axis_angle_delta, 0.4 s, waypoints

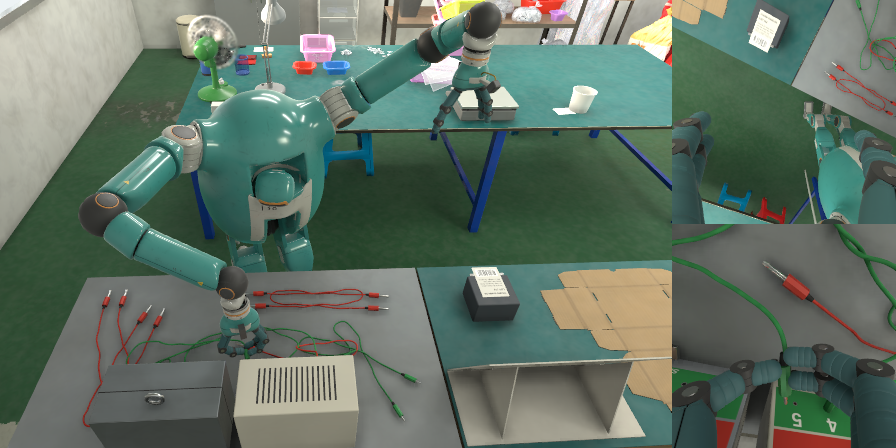R 489 -242 75, 8 0 -100, 10 100 1, 2, tips 0 -10 129, 12 8 130, -12 10 131. L 398 382 521, 0 0 -100, 0 -100 0, 126, tips 0 75 145, 12 -74 147, -12 -74 147. Base. Camera 1158 -351 1052, -67 35 -65, 45 89 2

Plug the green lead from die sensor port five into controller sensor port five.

right position: 3.5 2.4 -3.2; rotation: 0.01 0.01 -1.00 16.4; gripper: 0.0; thumb: 0.0 2.4 -2.1; index: 0.0 -2.0 -1.4; middle: 0.0 -2.2 -1.4
left position: 0.0 0.0 0.0; rotation: -0.32 0.93 0.17 0.1
base: 0.0 0.0 0.0
